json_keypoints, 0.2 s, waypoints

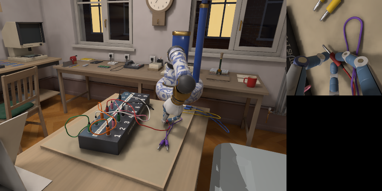R 589 75 34, -37 -34 -87, 64 58 -50, 16, tips 0 -20 146, 13 4 146, -13 7 146. Base. Camera 1405 236 478, -88 -31 -36, -33 94 1
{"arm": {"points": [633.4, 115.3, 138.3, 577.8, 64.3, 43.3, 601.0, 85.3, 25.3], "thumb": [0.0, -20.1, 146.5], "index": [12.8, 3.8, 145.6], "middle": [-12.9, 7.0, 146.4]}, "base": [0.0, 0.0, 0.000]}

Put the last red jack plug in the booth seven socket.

{"arm": {"points": [630.7, 111.4, 163.0, 581.2, 66.2, 62.8, 594.8, 78.5, 52.8], "index": [4.4, 3.8, 142.4], "middle": [-6.0, 5.8, 143.6]}}
